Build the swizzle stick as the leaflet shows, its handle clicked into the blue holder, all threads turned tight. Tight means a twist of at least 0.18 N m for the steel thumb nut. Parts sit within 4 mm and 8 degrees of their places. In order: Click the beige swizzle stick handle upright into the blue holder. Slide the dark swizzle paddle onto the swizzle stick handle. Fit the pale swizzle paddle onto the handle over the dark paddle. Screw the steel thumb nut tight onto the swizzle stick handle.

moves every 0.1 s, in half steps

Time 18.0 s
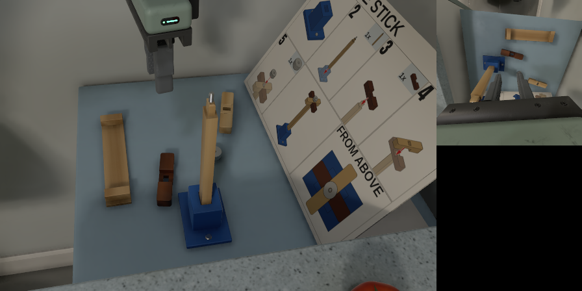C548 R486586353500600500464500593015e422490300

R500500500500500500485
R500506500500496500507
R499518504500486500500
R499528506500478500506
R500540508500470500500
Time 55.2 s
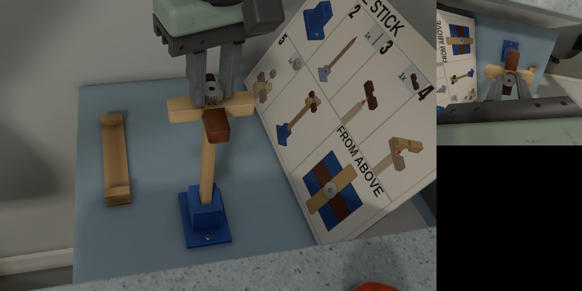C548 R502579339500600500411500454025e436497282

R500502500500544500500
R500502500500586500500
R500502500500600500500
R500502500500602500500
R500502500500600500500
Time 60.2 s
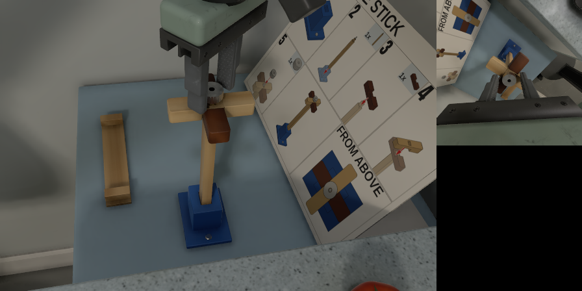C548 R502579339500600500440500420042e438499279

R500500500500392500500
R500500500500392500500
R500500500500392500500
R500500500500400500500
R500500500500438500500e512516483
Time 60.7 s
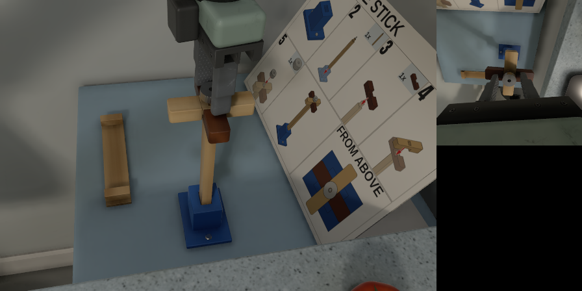C548 R502579339500600500537500407042e442504273

hold
R500500500500498500500
R500500500500500500460
R500500500500500500460
R500500500500502500463
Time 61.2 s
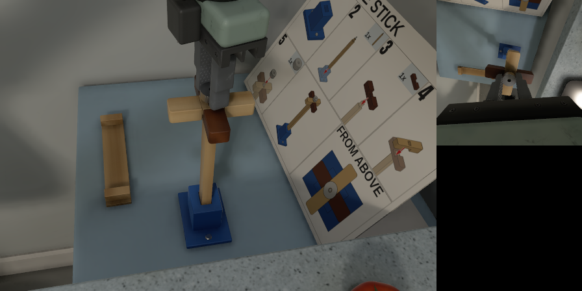C548 R502579339500600500545500411024e443505272

hold
hold
hold
R500500500500546500500
R500500500500592500500
R500500500500606500500
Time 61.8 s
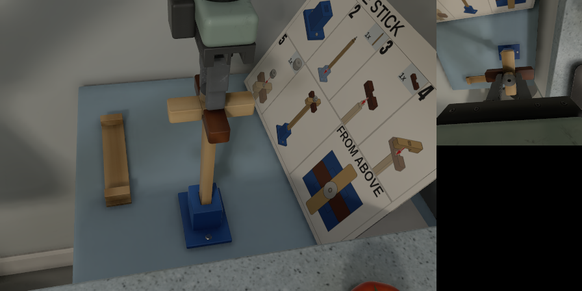C548 R502579339500600500511500401024e441503274

R500500500500608500500
R500500500500608500500
R500500500500608500500
R500500500500608500500
R500500502500608500500e486490520
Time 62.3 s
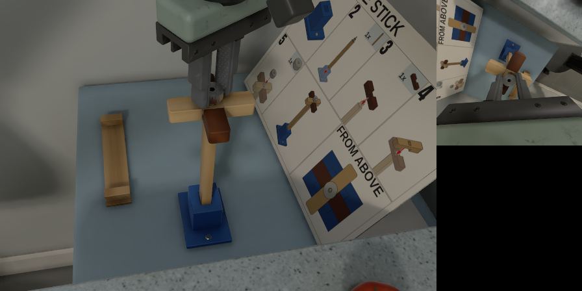C548 R502579339500600500420500440024e436497281

R500500502500608500500
R500500500500608500500
R500500500500608500500
R500502500500608500500
R500502502500608500500
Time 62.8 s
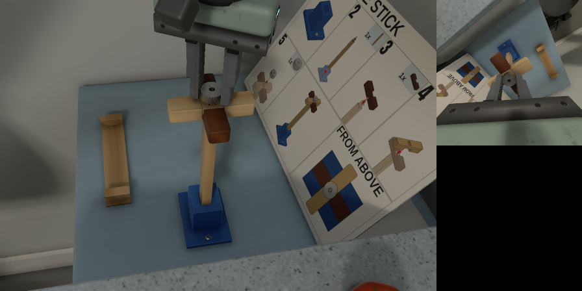C548 R502579339500600500408500538024e432494287

R500502502500608500500
R500502500500608500500
R500502500500608500500
R500502500500608500500
R500502500500608500500e494498518
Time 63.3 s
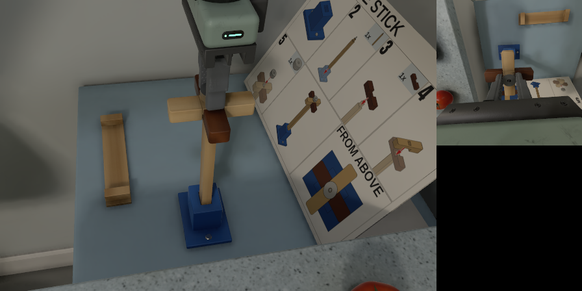C548 R502579339500600500486500599024e428493294

R500502500500608500500
R500502500500610500500
R500502502500608500500
R500502500500608500500
R500502500500608500500
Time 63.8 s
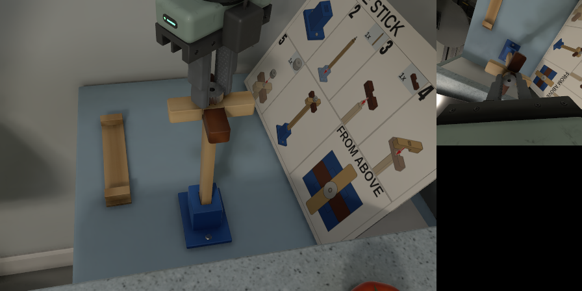C548 R502579339500600500579500562024e425492300

R500502500500608500500
R500502500500608500500
R500502500500608500500
R500502500500608500500
R500502500500602500518
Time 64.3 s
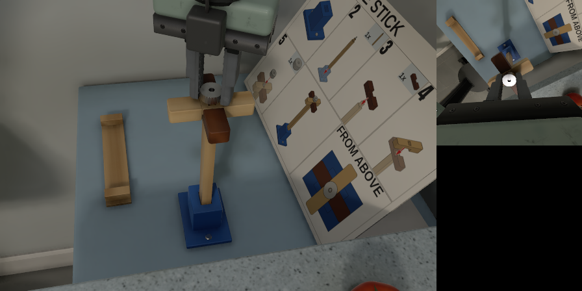C548 R502579339500600500593500464024e422492306

R500502500500562500500
R500502500500520500500
hold
R500498500500492500500
R500498500500454500500
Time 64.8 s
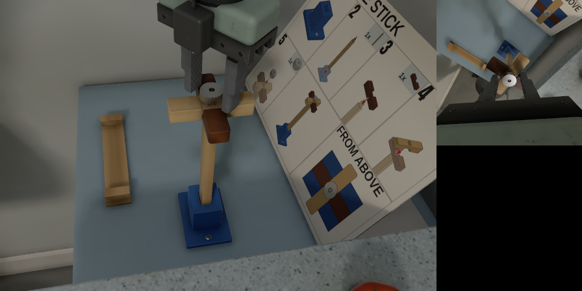C548 R502579339500600500581500441042e422492308

R500500500500412500500e511498475
R500500500500394500500
R502500500500392500500
R500500502500392500500
R500500500500392500500
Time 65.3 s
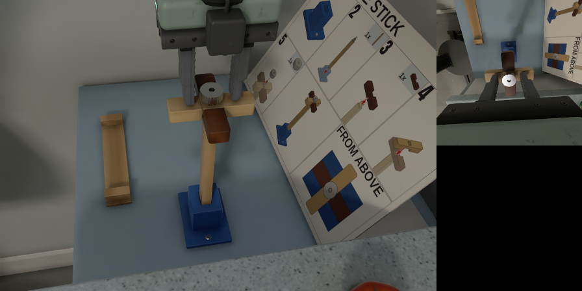C548 R502579339500600500598500522042e425492302

R500500500500392500500
R500500500500392500500
R500500500500392502500
R500500500500392502500
R500500500500392500500
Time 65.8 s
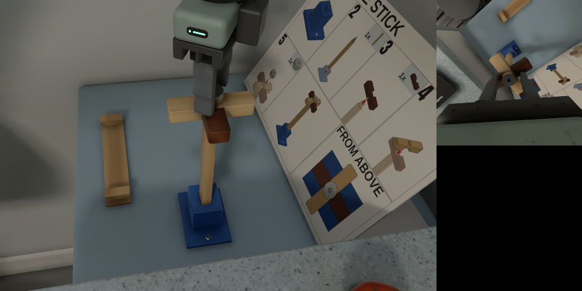C548 R502579339500600500521500598042e427492296

R500500500500392500500
R500502500500392500500e516506472
R500502500500392500500
R500500498500392500500
R500500500500392500500
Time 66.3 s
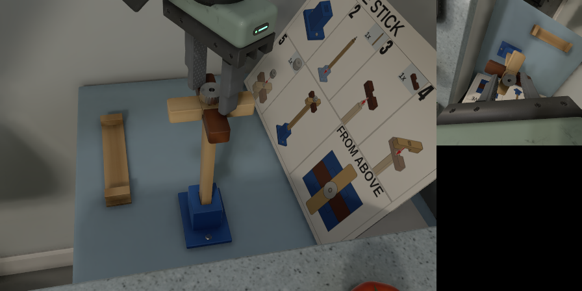C548 R502579339500600500426500567042e431494289

R500500500500392500500
R500500500500392500500
R500500500500394500500
R500500500500392500500
R500500500500392500500
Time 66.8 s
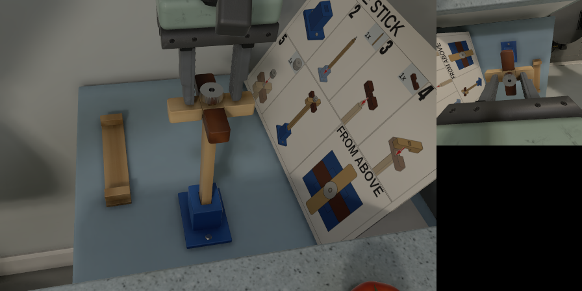C548 R502579339500600500402500481042e435496283

R500500500500392500500e520516473
R500500500500392500500
R500502500500392500500
R498500502500392500500
R500500500500392500500
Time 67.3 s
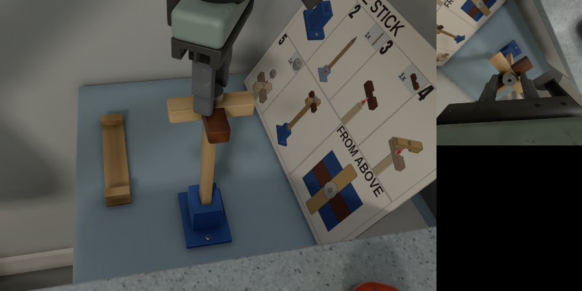C548 R502579339500600500477500403042e440501277

R500500500500392500500
R500500500500400500500
R500500500500438500500
hold
hold
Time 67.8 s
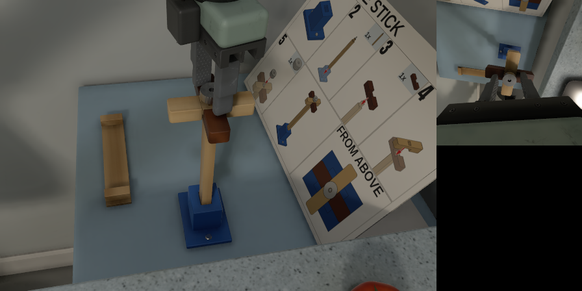C548 R502579339500600500545500411042e443504273

R500502500500500502460
R500502500500500502460
R500500500500500500460
R500500500500500500490
R500500500500502500490
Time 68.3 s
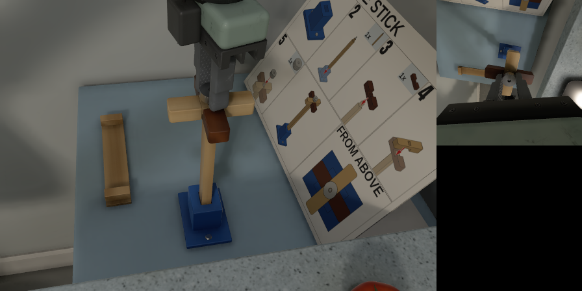C548 R502579339500600500545500411024e443504273

R500500500500502500490
hold
hold
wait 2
R500500500500546500500e495494505
R500500500500592500500
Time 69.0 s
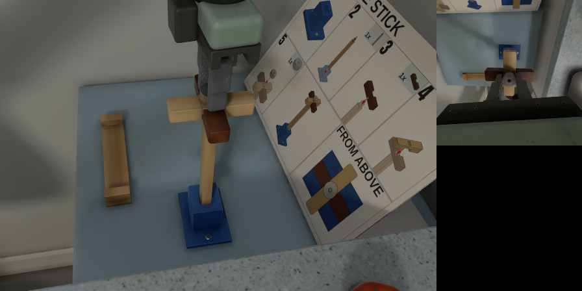C548 R502579339499600500521500402024e443504273

R500500500500606500500
R500500500500608500500
R500500500500608500500
R500500500498608500500
R500500500498608500500
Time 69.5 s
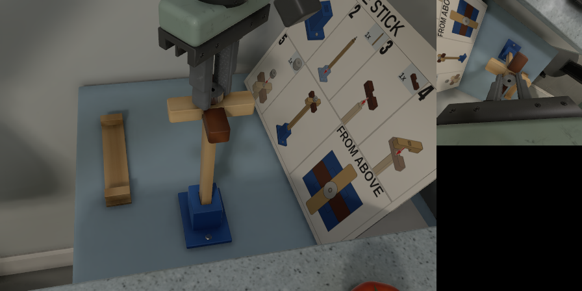C548 R502579339500600500434500425024e437498280

R500500500498608500500e486488522
R500500500498608500500
R500500500500608500500
R500500502500608500500
R500500502500608500500
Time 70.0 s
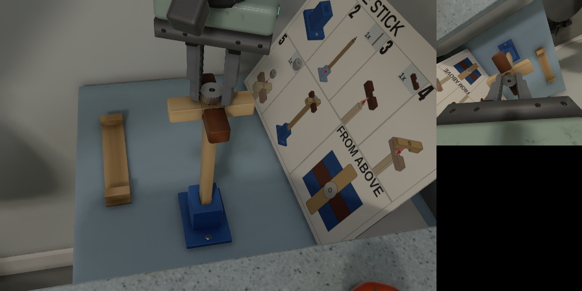C548 R502579339500600500402500519024e433495286

R500500500500608500500
R500500500500608500500
R500500502500608500500
R500500502500608500500
R500500500500608500500e491498516
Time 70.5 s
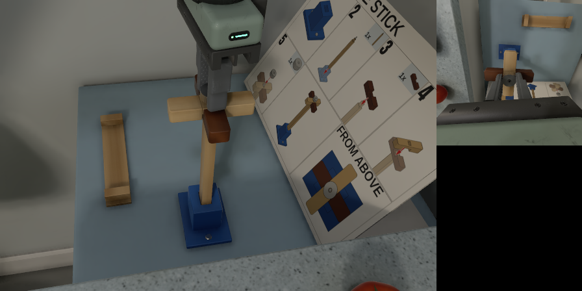C548 R502579339500600500466500594024e429493293

R500500500500608500500
R500500500500608500500
R500500502500608500500
R500500500500608500500
R500500500500608500500
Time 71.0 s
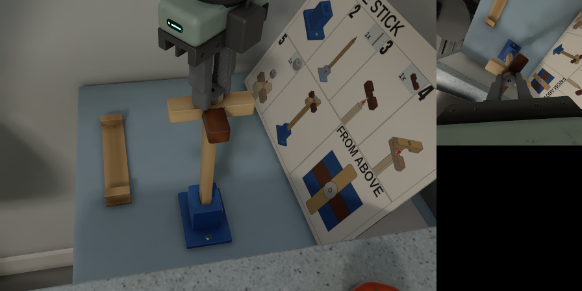C548 R502579339500600500572500570024e426492299

R500500500500608500500
R500500500500608500500
R500500500500608500500
R500500500500608500500
R500500500500608500500
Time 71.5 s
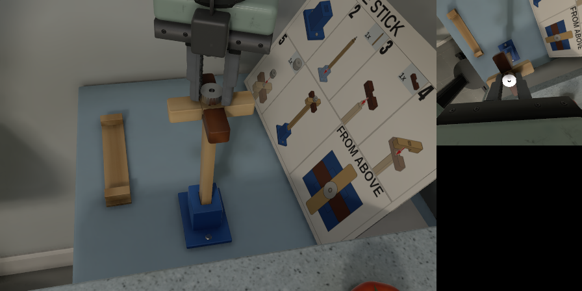C548 R502579339500600500599500484024e423492305

R500500500500602500518
R500500500500562500500
R500500500500520500500
hold
R500500500500492500500
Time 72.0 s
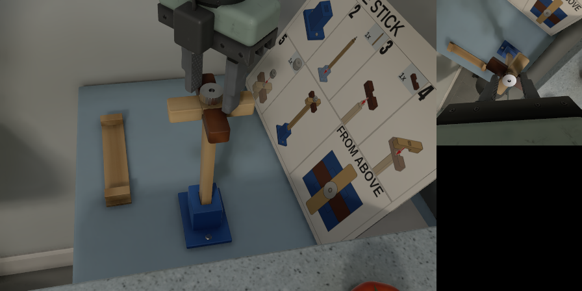C548 R502579339500600500580500440042e422492308

R500500500500454500500
R500500500500412500500e511498475
R500500500500394500500
R500500500500392500500
R500500502500392500500
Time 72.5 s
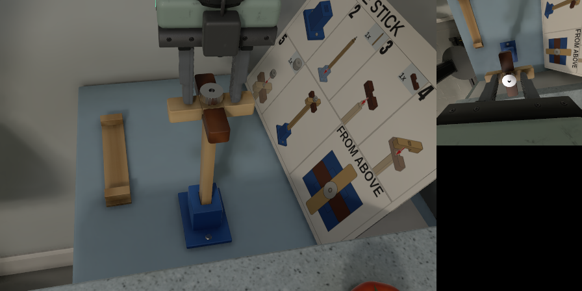C548 R502579340500600500598500521042e424492303

R500500500500392500500
R500500498500392500500
R500500500500392500500
R500500500500392500500
R500500500500392502500
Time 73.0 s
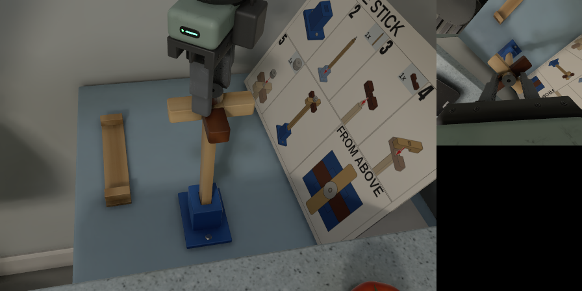C548 R502579339500600500531500595042e427492297

R500500500500392502500
R500502500500392500500
R500500500500392500500e514506472
R500500500500392500500
R502500500500392500500
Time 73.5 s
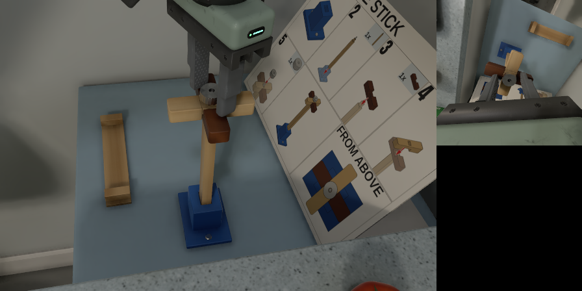C548 R502580339500600500433500575042e431494291

R498500500500392500500
R500500500500392500500
R500502500500392500500
R500500500500392500500
R500500500500392500500
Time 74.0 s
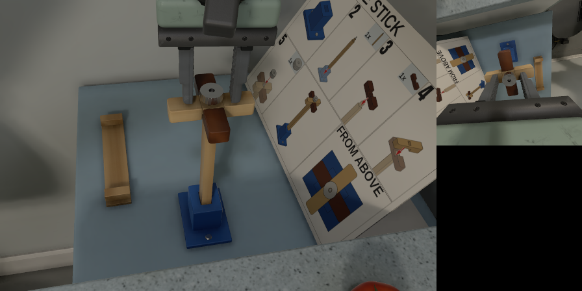C548 R502579339500600500402500480042e434496285

R500500500500392500500e518514471
R500500500500392500500
R500500498500392500500
R500500500500392500500
R500500502500394500500
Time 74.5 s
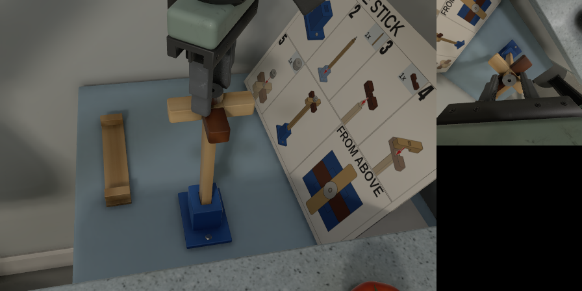C548 R502579339500600500458500409042e439500278

R500502500500394500500
R500502500500392500500
R500500500500400500500e521524475
R500500500500438502500
R500500500500478502500
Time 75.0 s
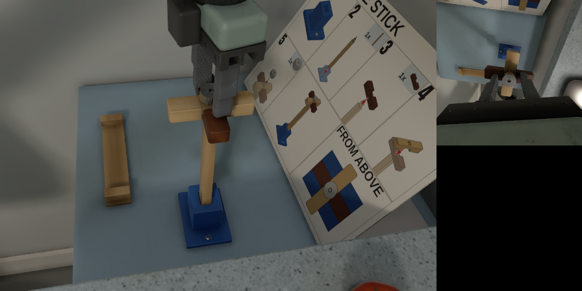C548 R502580339500600500545500411042e444505272

hold
R500500500500500500460
R500500500500502500460
R500500500500502500472
hold
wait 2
